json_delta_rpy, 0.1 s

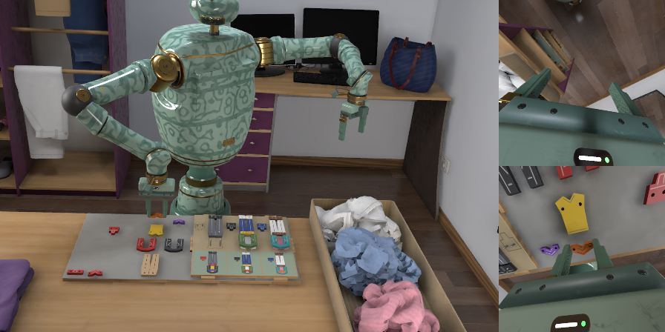R 213 -376 51, 0 -1 -100, -67 -74 1, 40. L 456 326 239, 0 0 -100, 0 100 0, 110. Base. Camera 1563 -1374 1042, -62 65 -43, 71 71 6

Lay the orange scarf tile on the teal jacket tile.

{"right": {"position": {"x": 19.4, "y": 9.8, "z": 11.6}, "grip": 0.31}}
